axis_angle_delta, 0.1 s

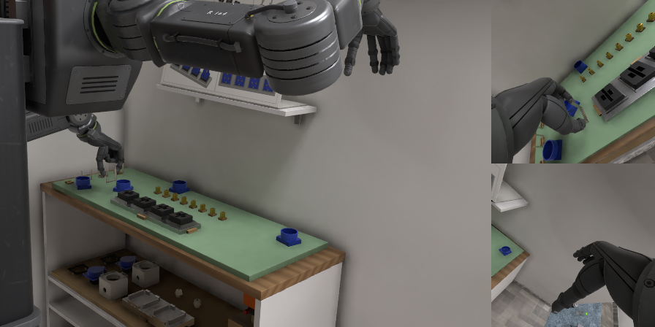R 399 -404 456, 0 0 -100, 100 0 0, 81, tips 13 -10 103, 18 89 104, 3 90 105, -11 90 102, -24 88 86. L 379 332 97, 4 1 -100, -100 0 -4, 19, tips 13 -18 104, 13 -61 105, 5 -37 57, -8 -34 51, -18 -34 46. Base. Camera -501 -945 550, 72 64 -26, 68 -73 6

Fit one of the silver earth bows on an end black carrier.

right position: 0.0 0.0 0.0; rotation: 0.98 0.13 0.13 0.1
left position: 0.4 -6.9 0.3; rotation: -0.28 -0.84 -0.46 0.9; gripper: 0.4; thumb: 0.0 -0.4 -0.1; index: 0.0 0.4 -0.1; middle: 0.0 0.0 0.0; ring: 0.0 0.0 0.0; little: 0.0 0.0 0.0
base: 0.0 0.0 0.0
